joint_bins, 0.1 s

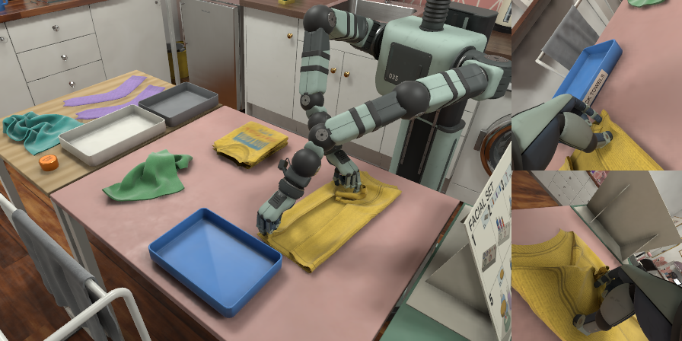R joints 115 -6 24 94 -24 -11 -71, 429 93 820, 0 12 -99, -5 99 12, 37, tips 13 3 104, 13 69 105, 5 37 62, -8 34 56. L joints 95 -3 38 38 34 -11 -27, 711 97 815, -1 -1 -100, -100 -1 1, 11, tips 13 -23 104, 12 -56 105, 5 -37 62, -8 -34 55. Torso joints 684. Base. Camera 1157 668 1534, -46 -66 -59, -82 57 0

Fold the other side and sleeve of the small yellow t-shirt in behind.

129 127 128 127 129 127 129 155 128 127 128 128 129 128 128 128 128 128 128 128 128 128 128 128 128 128 128 0 128 123 126 128 133 127 128 128 127 128 128 127 128 128 128 128
